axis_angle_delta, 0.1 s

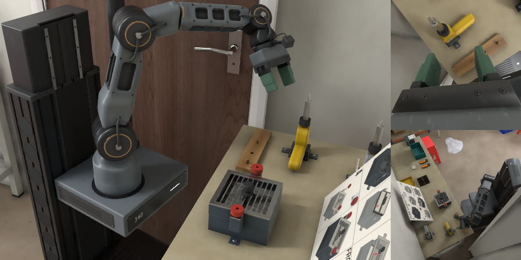R 410 304 208, 57 -16 -80, -26 -96 0, 60. Base. Camera 859 -764 740, -48 71 -52, 82 57 2

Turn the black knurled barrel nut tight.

done
